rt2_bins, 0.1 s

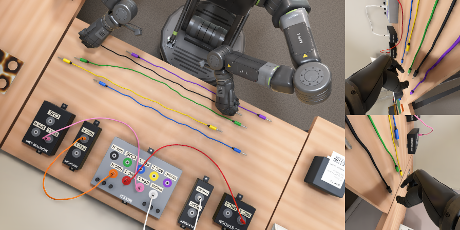R 419 -372 53, 0 -74 -67, 100 0 0, 15, tips 15 25 125, 15 68 125, 7 43 75, -10 40 66, -21 39 60. L 421 256 54, 1 74 -67, -100 1 0, 15, tips 15 -26 125, 15 -68 126, 6 -43 74, -10 -40 66, -21 -39 60. Base. Camera 659 100 1150, -10 -4 -99, -44 90 1

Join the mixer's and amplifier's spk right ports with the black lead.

0 127 128 125 128 128 128 218 128 130 128 128 127 128 128 128 128 128 128 128 128 128 128 128 128 124 128 128 128 217 127 127 128 128 128 128 128 128 128 128 128 128 128 128 128 128 128 128
